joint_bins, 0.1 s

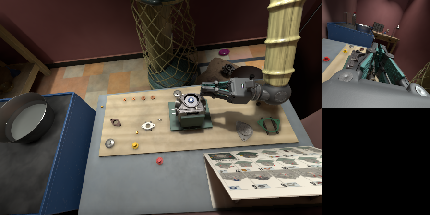R joints 104 -1 -22 75 143 101 145, 653 -525 197, -82 -57 0, -57 82 0, 4. Torso joints 743. Camera 785 -843 670, -39 29 -87, 74 67 -10

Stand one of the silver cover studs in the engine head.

127 128 128 128 128 128 128 0 128
